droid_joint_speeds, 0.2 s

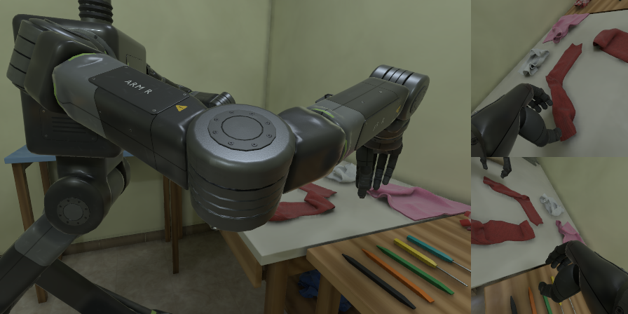R joints 69 40 -54 81 84 -72 -26, 570 -180 942, 0 0 -100, 53 85 0, 37, tips 15 21 124, 21 73 125, 4 73 125, -12 73 122, -28 75 109. L joints 55 68 -67 131 38 -73 68, 413 259 874, 0 0 -100, -100 -4 0, 48, tips 15 -15 124, 21 -78 125, 4 -78 125, -13 -78 122, -28 -80 109. Torso joints 280. Base. Camera 235 -663 1139, 13 96 -26, 99 -12 4

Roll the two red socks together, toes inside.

[0.00, 0.00, 0.00, 0.00, 0.00, 0.00, 0.00, 0.61, 0.000, 0.000, 0.000, 0.000, 0.000, 0.000, 0.000, 0.000, 0.000, 0.000, 0.000, 0.000, 0.000, 0.000, 0.000, 0.19, 0.09, 0.09, -0.08, 0.45, 0.25, -0.65, 0.51, 0.000, 0.000, 0.000, 0.000, 0.000, 0.000, 0.000, 0.000, 0.000, 0.000, 0.000, 0.000, 0.000, 0.000, 0.000, 0.000, 0.000, 0.000, 0.00]
